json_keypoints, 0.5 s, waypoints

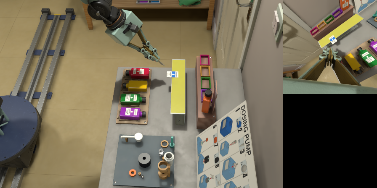R 987 6 145, 57 0 -82, -56 -73 -39, 0. Camera 1080 -990 1204, -10 60 -80, 99 8 -6
{"arm": {"points": [919.1, 5.9, 243.8, 993.0, 13.6, 149.0, 981.8, -1.0, 141.2]}}

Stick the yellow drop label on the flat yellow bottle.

{"arm": {"points": [920.7, -8.0, 252.9, 969.4, 2.4, 143.2, 965.8, -18.2, 141.7]}}
